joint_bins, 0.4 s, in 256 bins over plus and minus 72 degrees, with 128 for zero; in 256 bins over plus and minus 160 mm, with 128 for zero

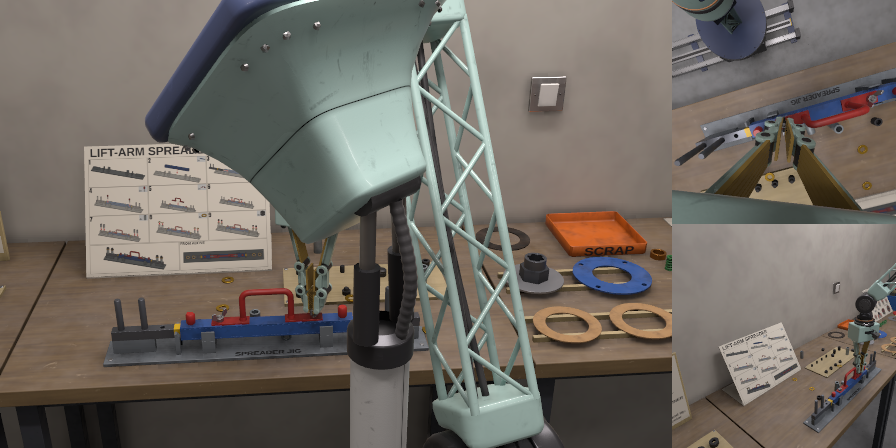R joints 11 23 118 1 40 -139, 646 -111 96, 0 1 -100, 79 62 0, 6. Torso joints 17. Base. Camera -490 549 869, 77 -48 -42, -53 -85 0

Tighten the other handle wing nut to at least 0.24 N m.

128 128 128 127 128 192 12 128 128 128 128
